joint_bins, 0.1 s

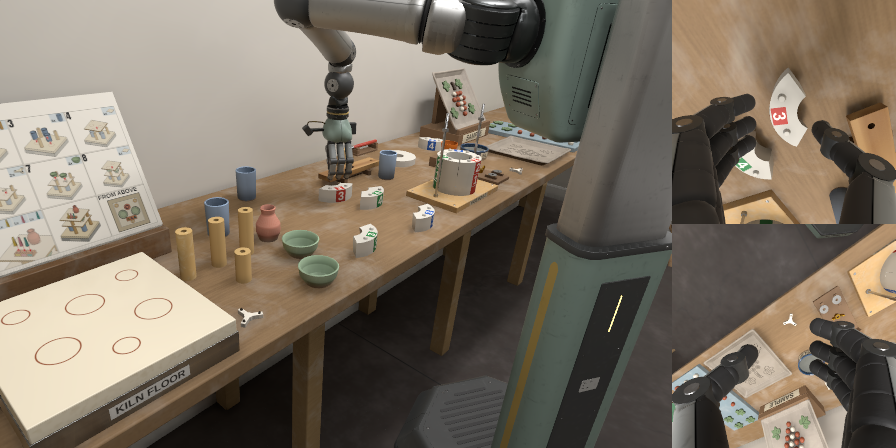R joints -28 138 27 105 -68 37 45, 501 -369 352, 0 0 -100, 0 100 0, 49, tips 0 -35 144, 23 33 146, 0 33 146, -23 33 146. L joints 103 57 -124 104 -66 1 -45, 484 359 93, -1 1 -100, 100 -1 -1, 54, tips 0 37 145, 23 -35 146, 0 -35 146, -23 -35 146. Torso joints 757. Base. Camera -717 753 536, 85 -29 -44, -30 -95 5

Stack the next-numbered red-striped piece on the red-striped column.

128 128 128 128 128 128 128 102 128 128 128 128 128 128 128 128 128 128 128 128 124 127 128 128 131 126 129 111 128 128 128 128 128 128 128 128 128 128 128 128 128 128 128 128
